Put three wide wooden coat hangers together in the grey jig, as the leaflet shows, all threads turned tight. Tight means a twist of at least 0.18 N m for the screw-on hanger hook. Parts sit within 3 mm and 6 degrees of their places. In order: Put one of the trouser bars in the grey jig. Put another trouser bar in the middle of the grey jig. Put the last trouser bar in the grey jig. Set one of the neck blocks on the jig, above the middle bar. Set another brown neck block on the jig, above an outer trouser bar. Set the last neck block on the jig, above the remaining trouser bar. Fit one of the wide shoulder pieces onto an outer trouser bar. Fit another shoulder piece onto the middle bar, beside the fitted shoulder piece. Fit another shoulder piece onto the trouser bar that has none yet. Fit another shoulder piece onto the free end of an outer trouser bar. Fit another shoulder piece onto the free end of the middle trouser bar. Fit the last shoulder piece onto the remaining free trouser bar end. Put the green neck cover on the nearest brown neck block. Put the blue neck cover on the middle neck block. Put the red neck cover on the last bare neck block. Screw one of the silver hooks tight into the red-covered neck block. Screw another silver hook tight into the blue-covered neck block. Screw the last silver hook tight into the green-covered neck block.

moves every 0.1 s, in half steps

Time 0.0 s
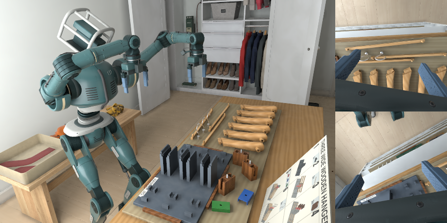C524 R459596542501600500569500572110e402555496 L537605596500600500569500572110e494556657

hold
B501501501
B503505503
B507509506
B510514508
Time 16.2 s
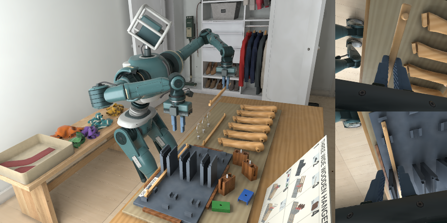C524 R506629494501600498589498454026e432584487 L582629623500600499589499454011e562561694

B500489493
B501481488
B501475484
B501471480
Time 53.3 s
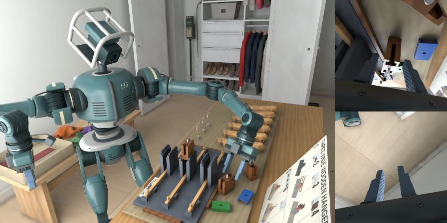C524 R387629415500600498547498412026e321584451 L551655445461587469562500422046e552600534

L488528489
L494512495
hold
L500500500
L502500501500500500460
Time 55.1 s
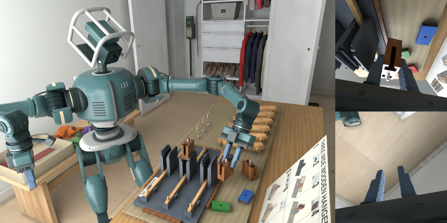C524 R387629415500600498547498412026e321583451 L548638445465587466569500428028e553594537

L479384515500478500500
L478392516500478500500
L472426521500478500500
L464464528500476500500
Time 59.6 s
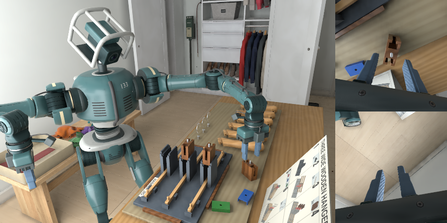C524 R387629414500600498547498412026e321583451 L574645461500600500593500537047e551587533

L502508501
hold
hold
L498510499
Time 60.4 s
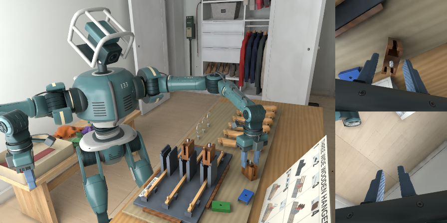C524 R387629415500600498547498412026e321583451 L574654461501600500593499537047e551591533

L500544500
L501532498
L500522500
L500512500
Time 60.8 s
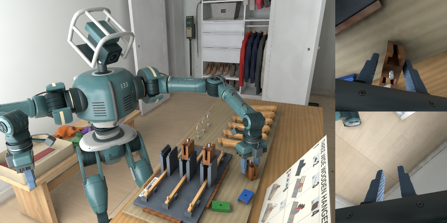C524 R387629415500600498547498412026e321583451 L574662461501600500593499537047e551594532

hold
hold
L500500500500500500460
L500500500500500500460
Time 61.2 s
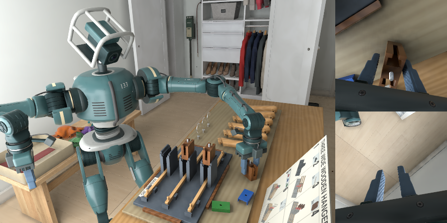C524 R387629415500600498547498412026e321583451 L574662461501600500593499537040e551594532

L500500500500500500460
L500500500500500500465
hold
hold
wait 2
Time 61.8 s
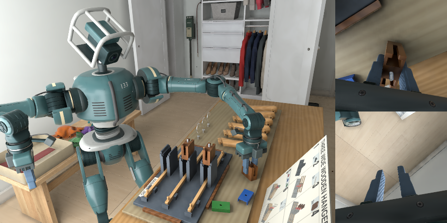C524 R387629415500600498547498412026e321583451 L574662461501600500593499537027e551594532

L500482500e499488504
L497464500e500478507
L487442501500504500500e500468510
L475426504500510500500
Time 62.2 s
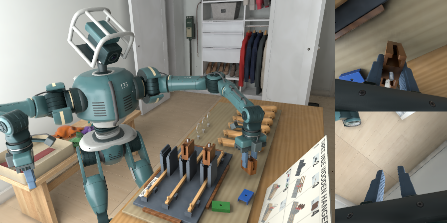C524 R387629415500600498547498412026e321583451 L573655461501600500593499536027e552590533

L460406508500516500500
L447394508500518500500
L440388508502520501500
L436390510502522501500
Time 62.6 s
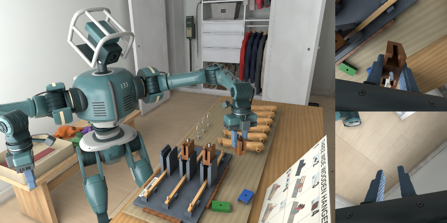C524 R387629415500600498547498412026e321584451 L563633463501600499597499524027e552582538

L426396510502526501500e491454508
L414408512502528501500
L398430514500530500500
L385456517500532500500
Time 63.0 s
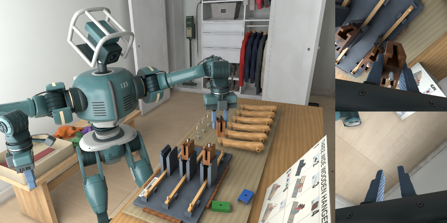C524 R387629415500600498547498412026e321583451 L541612466501600499600499501027e550574539

L378478517502532501500
L375492517502532501500e489482487
L373500518502534501500e487480481
L373502518500534503500e484482471
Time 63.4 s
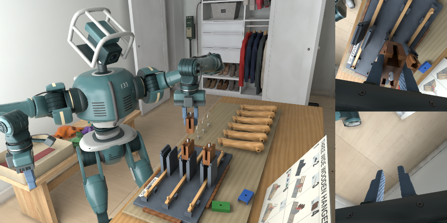C524 R387629415500600498547498412026e321584451 L514611470501600500597499476027e548570537

L375514517500534503500e483488463
L389534515500532503500e484498458
L428566509502526501500e495518466
L469590505502520501500e504532481
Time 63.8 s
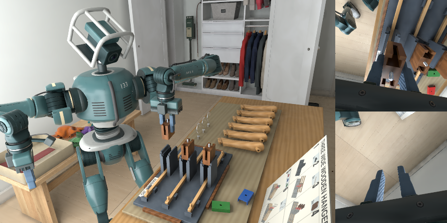C524 R387629415500600498547498412026e321583451 L496618472501600500591499458027e545569529

L493580500500512503500
L498552499
L500524500
hold
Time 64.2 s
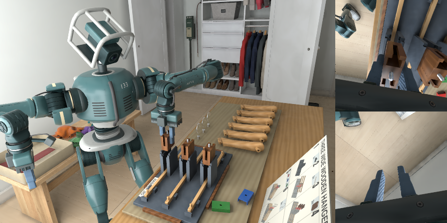C524 R387629415500600498547498412026e321584451 L495630473500600500588500453027e546575528

L500500500
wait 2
L500504500
L500508500
L500512500
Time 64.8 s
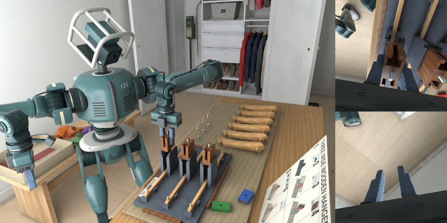C524 R387629415500600498547498412026e321584451 L495632473500600500588500453027e546575527

L500514500498500499500
L500516500
L500514500
L500512500
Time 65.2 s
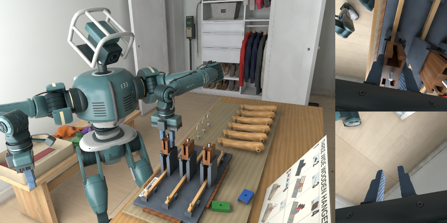C524 R387629415500600498547498412026e321584451 L495635473500600499588499453027e547577527

L500508500
L500504500
hold
hold
L500502500500500500519
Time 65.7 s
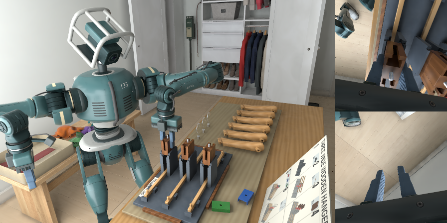C524 R387629415500600498547498412026e321584451 L495635473500600499588499453028e547577527

hold
hold
hold
hold
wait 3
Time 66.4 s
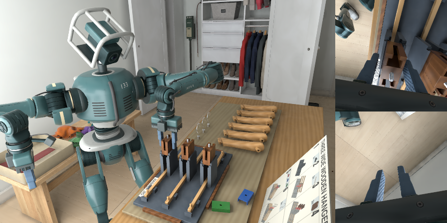C524 R387629415500600498547498412026e321584451 L495636473500600499588499453046e547577527

R500490500 L500484500
R500478500 L500462500
R500462500 L500434500
R500452500 L500418500e490460507
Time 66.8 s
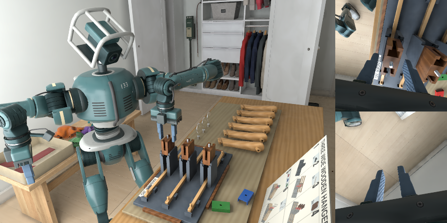C524 R387623415500600498547498412026e322583450 L495625473500600499588499453046e546574528

R500458500 L500428500
R500472500 L500452500
R500486500 L500476500
hold
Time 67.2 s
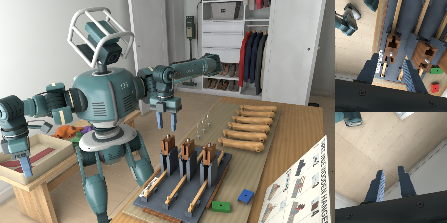C524 R387618415500600498547498412026e323581450 L495616473500600499588499453046e545569529

hold
hold
B499502504
B496508515
B492516530
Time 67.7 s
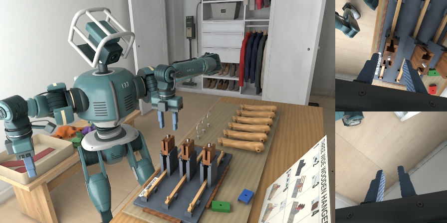C524 R392618415500600498549498413026e325581450 L498616476501600500590499456046e546569532

B488523544
L503500502 B485527554
B484529559
B484529558
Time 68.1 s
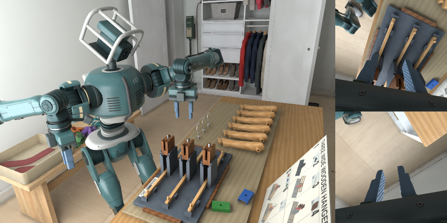C524 R420618424500600498563498422026e347580447 L515616501500600499596499471046e552569562

B485527552
B488522542
B493514528
B497506513
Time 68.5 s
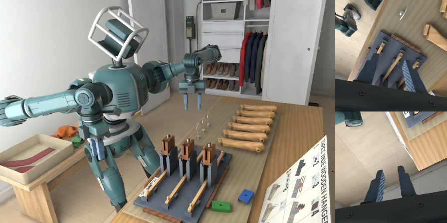C524 R438618433500600498571498430026e366580447 L524616520500600499598500482046e555569588

B499504509
B499510517
B497518531
B495525543
